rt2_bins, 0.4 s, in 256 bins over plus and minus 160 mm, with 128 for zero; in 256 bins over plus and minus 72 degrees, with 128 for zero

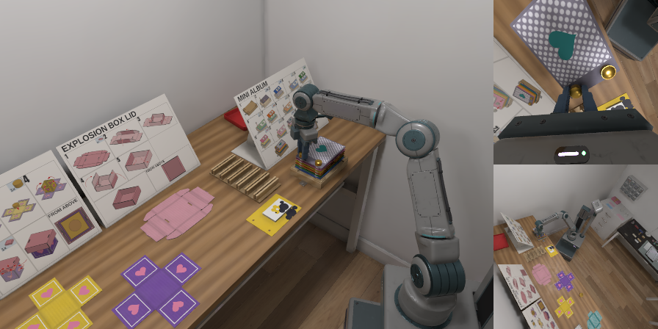R 495 -332 101, 1 0 -100, -56 83 0, 23. Base. Camera 363 725 924, 24 -74 -63, -96 -27 -5

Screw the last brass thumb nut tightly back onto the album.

0 128 128 128 128 128 37 214 128 128 128
